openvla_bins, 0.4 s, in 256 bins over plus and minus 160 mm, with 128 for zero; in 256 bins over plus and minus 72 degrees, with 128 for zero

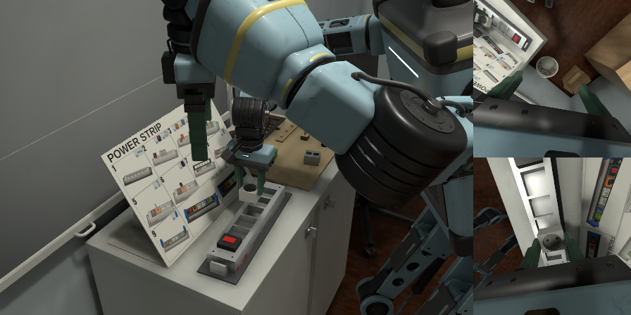R 34 75 1137, 3 86 52, -92 -19 35, 45. L -49 -38 645, 2 86 51, 1 51 -86, 110. Base. Camera 753, -2 -86 -51

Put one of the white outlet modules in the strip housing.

120 153 98 128 130 129 81 128 128 128 128 128 128 255 128 128 128
